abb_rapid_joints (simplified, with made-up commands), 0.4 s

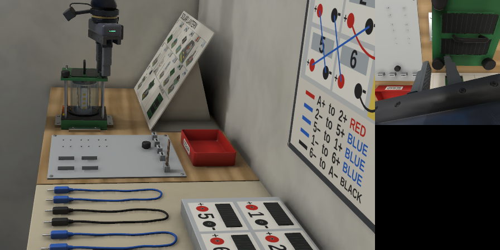R joints 3 32 93 0 55 159, 487 -24 958, 0 0 -100, -30 95 0, 28. Torso joints 520. Base. Camera 425 -1413 1283, 19 93 -31, 98 -18 7
MoveAbsJ [3.3,32.3,92.8,-0.1,54.9,159.3], v10, fine, tool0;
g_MoveTo 27.6;
Set_torso [520.4];
Set_base [0.0,0.0,0.0];

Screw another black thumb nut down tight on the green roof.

MoveAbsJ [3.3,32.4,92.7,-0.2,54.9,105.8], v10, fine, tool0;
